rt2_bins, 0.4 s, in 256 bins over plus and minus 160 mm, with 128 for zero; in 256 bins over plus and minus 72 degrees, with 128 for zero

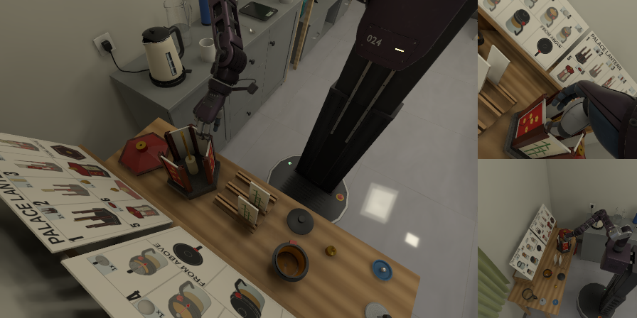R 497 -252 226, 14 0 -99, 98 14 14, 29, tips 12 19 104, 20 60 105, 5 61 106, -8 33 55, -18 33 50. Base. Camera 757 77 732, -41 -35 -84, -66 75 1

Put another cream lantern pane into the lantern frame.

0 134 201 129 129 127 124 162 128 128 128 128 128 128 128 128 128 128 128 128 128 128 128 128 128 128
